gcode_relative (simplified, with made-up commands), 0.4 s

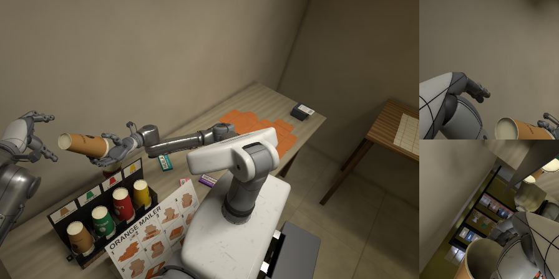R 608 -81 471, 17 68 72, 8 72 -69, 75, tips 11 6 134, 25 97 135, 7 97 135, -11 96 132. L 616 52 611, 8 -62 -78, -73 50 -47, 104, tips 9 10 133, 26 -113 135, 7 -113 136, -11 -44 71. Base. Camera 17 325 1164, 28 -67 -69, -87 -48 12

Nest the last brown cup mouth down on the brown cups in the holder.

T1 G91 G1 X0.3 Y0.7 Z-0.9 A0.0 B0.0 C0.0 S59.7
T2 G91 G1 X-0.9 Y0.9 Z-0.3
T2 M100 (thumb) 0.3 -2.1 0.4
T2 M100 (index) 0.0 1.2 0.8
T2 M100 (middle) 0.0 1.1 0.0
